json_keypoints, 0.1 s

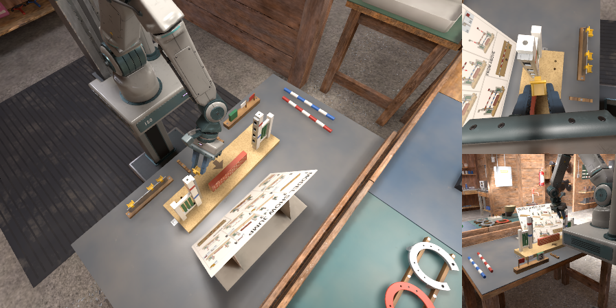R 473 -72 967, 9 -50 -86, -98 -19 0, 25. Base. Camera 813 -242 1686, -36 34 -87, 73 69 -3
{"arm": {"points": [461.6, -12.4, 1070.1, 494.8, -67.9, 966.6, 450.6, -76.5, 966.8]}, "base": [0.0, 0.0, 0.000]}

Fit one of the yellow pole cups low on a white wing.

{"arm": {"points": [485.3, -8.0, 1025.6, 499.5, -68.2, 922.3, 479.1, -69.5, 922.3]}, "base": [0.1, 0.0, 0.000]}
